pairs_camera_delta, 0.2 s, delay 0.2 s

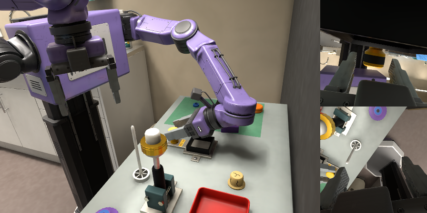R -141 -9 468, 11 89 44, -94 24 -25, 94. L 43 71 710, -76 30 57, -42 44 -79, 58. Base. Camera 436, -11 -89 -44

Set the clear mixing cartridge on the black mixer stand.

R: position x=+0 y=+0 z=+0 | L: position x=-1 y=-49 z=-22 rotation rx=-4.0 ry=+4.4 rz=-7.8 | base forward=+0 left=+0 turn_left=+0.0
